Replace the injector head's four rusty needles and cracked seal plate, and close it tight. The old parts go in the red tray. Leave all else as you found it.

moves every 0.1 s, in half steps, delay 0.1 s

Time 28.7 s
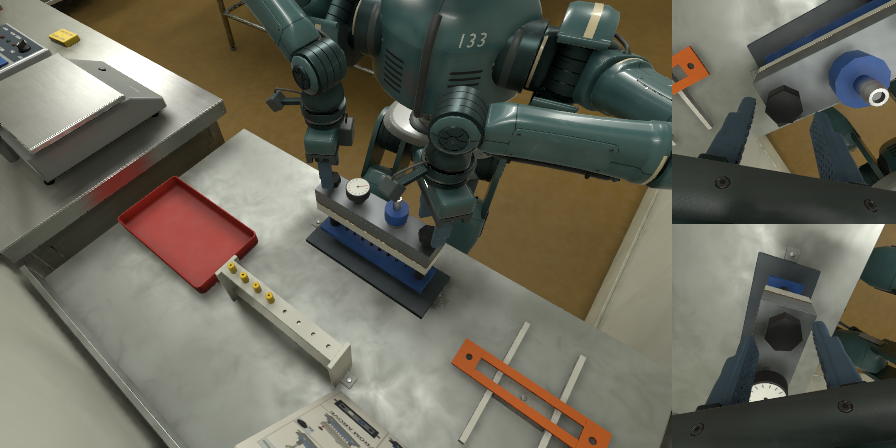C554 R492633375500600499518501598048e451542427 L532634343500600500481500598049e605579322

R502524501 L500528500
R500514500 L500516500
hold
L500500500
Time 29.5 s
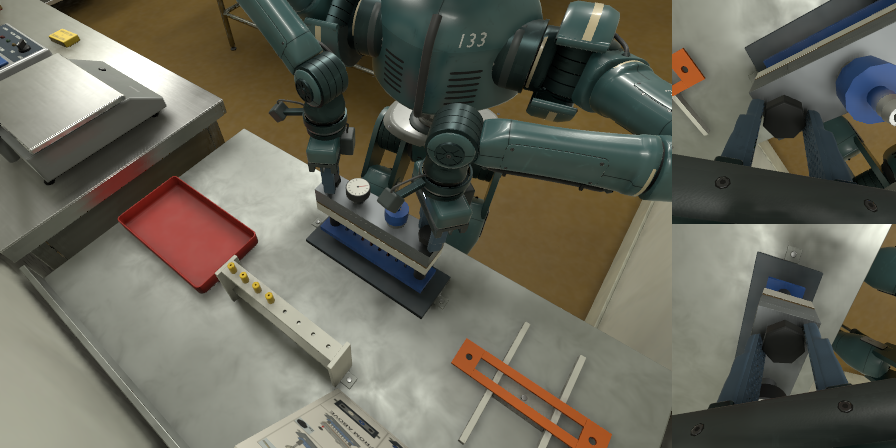C554 R492638375500600499517501599035e451543424 L532639343500600500481500598035e605582321

hold
hold
R500500500500452500500 L500500500500450500500e501488503
R500500500500402500500 L500500500500402500500
R500500500498382499500 L500500500502382501500
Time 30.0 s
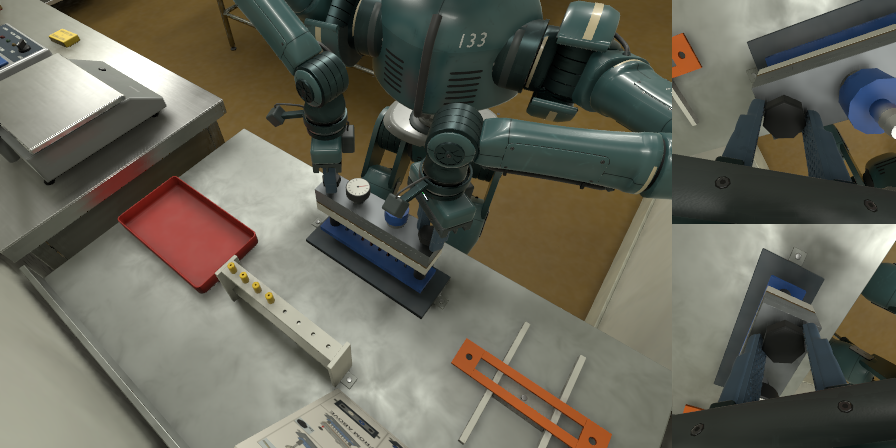C554 R492638375500600499493500600034e450544424 L532639343500600500458500591035e605581322

R501500498499382497500 L500500500502380501500e500484504
R501500498499382497500 L501500498502380501500
R501500498498380499500e475532497 L501500498502382501500
R501498498498380499500 L501500498502380501500
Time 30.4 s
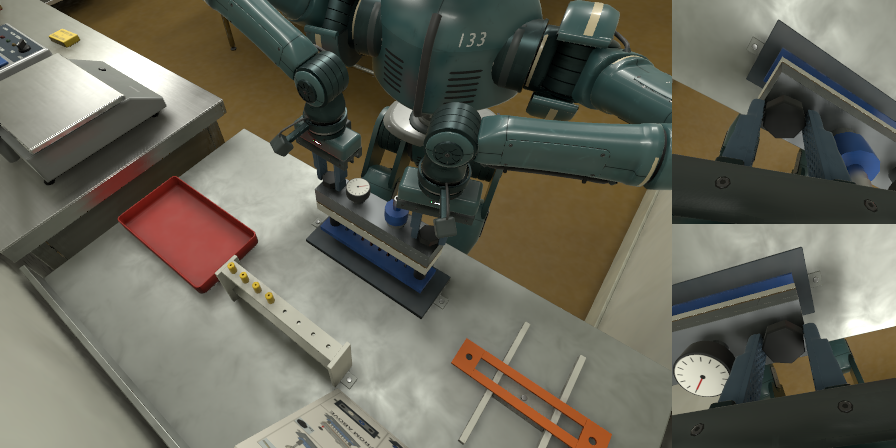C554 R492638376500600500418500558034e442553422 L532639343501600499403501525035e605578322

R501498498499382497500 L501500498501380503500e504482506
R501498498499382497500 L503500499501380503500
R502498496499380497500e483528498 L503500499501380503500
R502498496499380497500 L504500497500380500500
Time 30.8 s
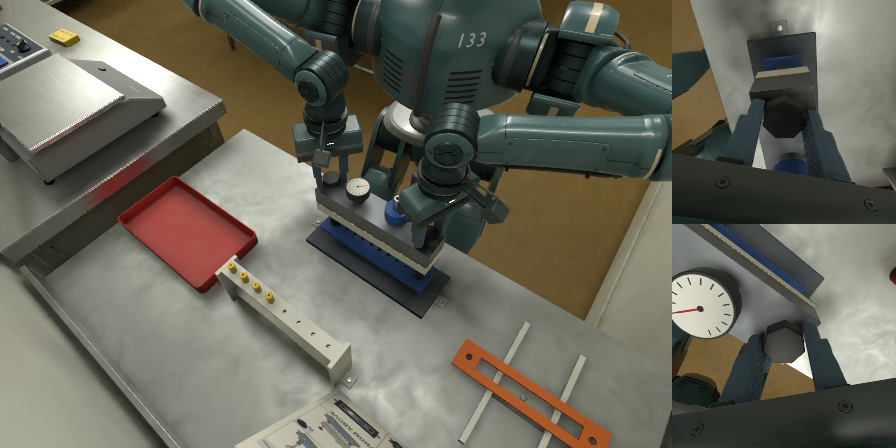C554 R492638376499600499404499473034e438559421 L532639343500600500420500440035e605574324

R502498496501382498500 L503500499500382500500e501478507
R502498496501382498500 L504500500500380500500
R502498496501382498500e486526497 L504500500500380500500
R502498496501380498500 L504500500500380500500
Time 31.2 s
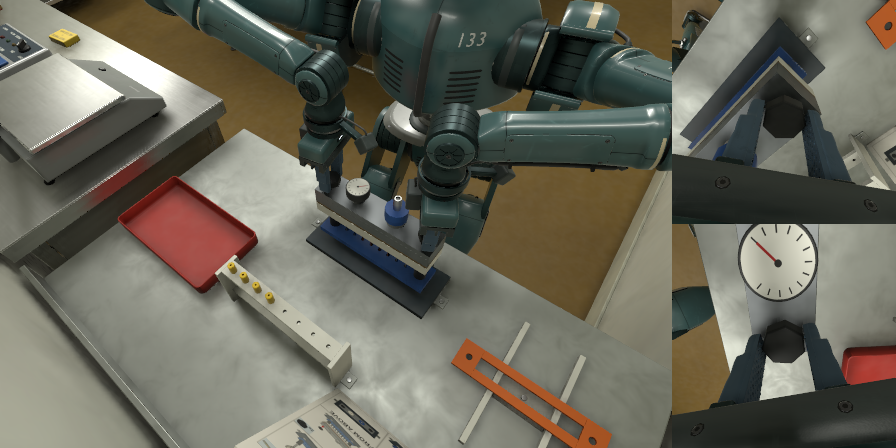C554 R492638376499600499461499408034e434565420 L531639343500600500497500400035e605571325

R502498496501380498500e490522497 L506500501503382499500e499476511
R502498496501382498500 L505500503503382499500
R502498496500382500500 L505500503503380499500
R501498498500382500500e495520496 L505500503503380499500
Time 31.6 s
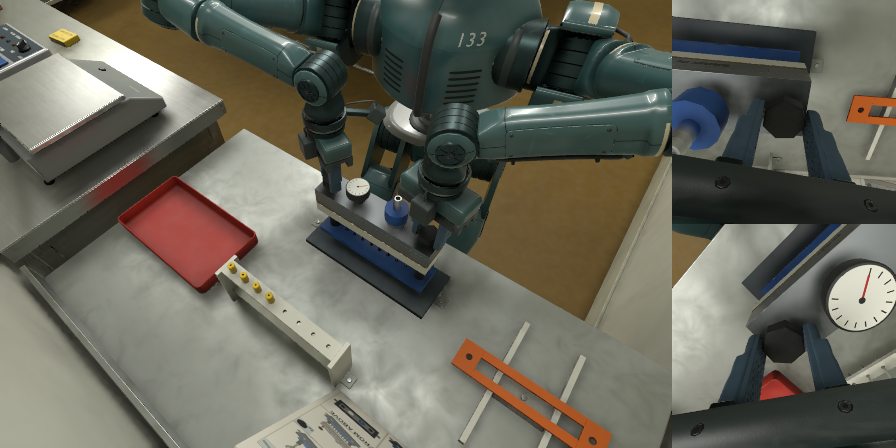C554 R492638376500600499547499412034e432570420 L532639342500600499575499434035e604566327

R501498498500380500500 L505500504502380501500
R501498498500380500500 L503500504504382502500e499472515
R501498498500380500500 L503500504504382502500
R501498498500382500500e498514495 L503500504504380502500
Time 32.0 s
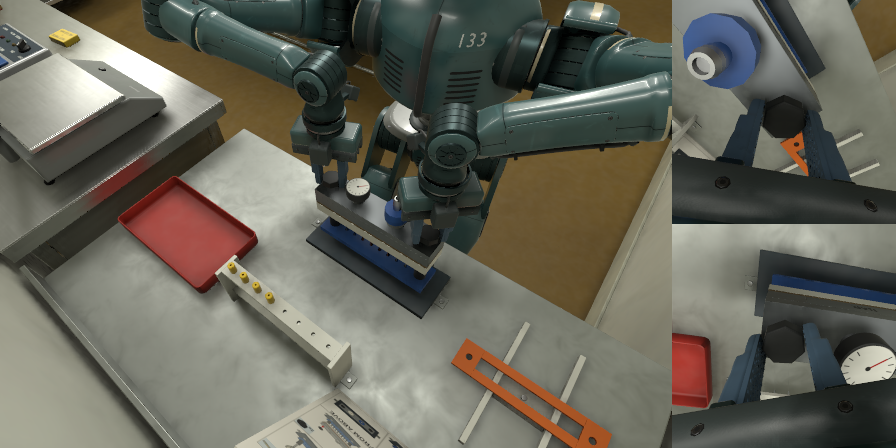C554 R492638376500600499598500481034e431575419 L532639342500600499599500517035e603560330

R501498498499390502500 L503500504502388501500
R501498498499430502500 L501500503502430501500
R501498498500474500500
hold
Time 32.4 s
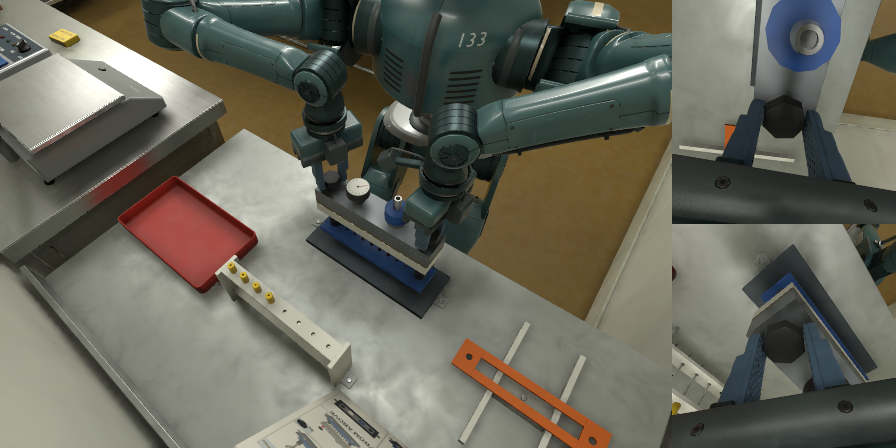C554 R492638376500600500590500544034e430579418 L532639342500600500568500573035e602555333

L501500503500500500500
hold
hold
R501498498500504500510 L501500503500504500510
R501498498500516500500 L501500503500516500509
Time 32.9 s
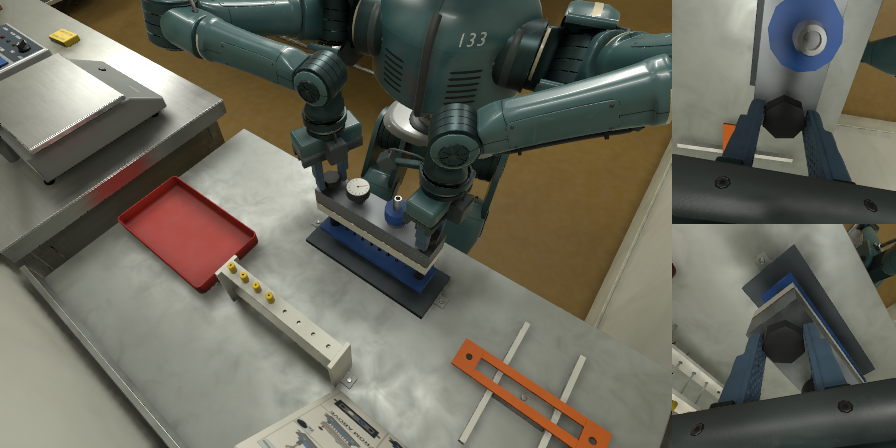C554 R492638376500600500590500544034e430579418 L532639342500600500568500573036e602555333

R501498498500556500500 L499498502500556500500
R500500500500596500500e505480504 L500500500500596500500
R500500500500614500500 L501502498499614502500
R500500500500618500500 L500500500499618502500e506524487
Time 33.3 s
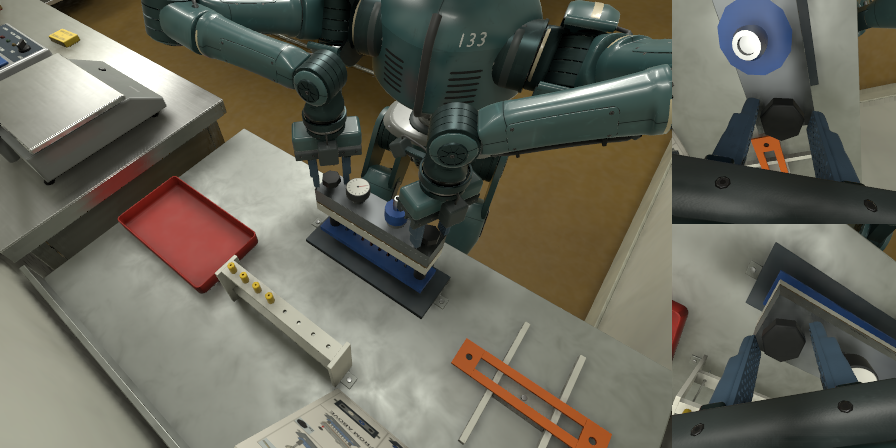C554 R492637375500600499600500496044e430577418 L532639343500600500595500532044e603558331

R502500501500618500500e507478504 L500500500498618499500
R501500503500618500500 L500500500498618499500
R500500500500620500500e507478504 L500500500500620500500
R500500500501618498500 L500500500500618500500
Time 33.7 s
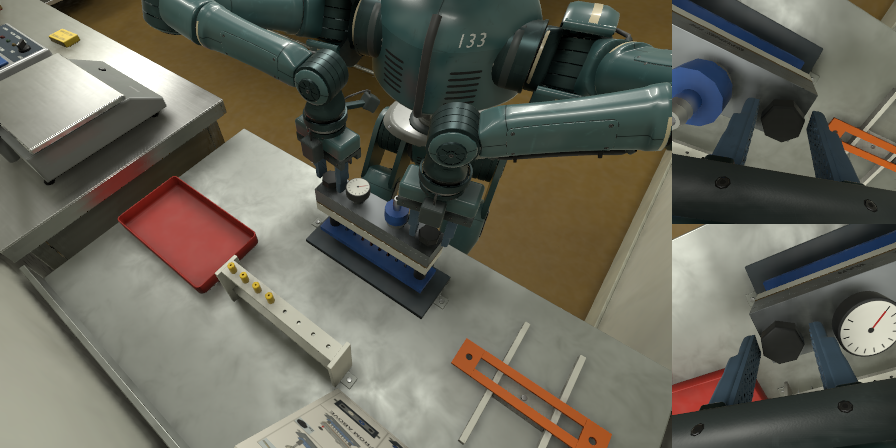C554 R492637375500600499560499420044e432572419 L532639343500600500585500447044e604564328

R500500500501618498500e509476504 L500500500500618500500e503520490
R499500502500618500500 L500500500500618500500
R500500500500618500500 L498500499499618502500
R500502500500618500500e512474503 L501500498499618502500e504518493
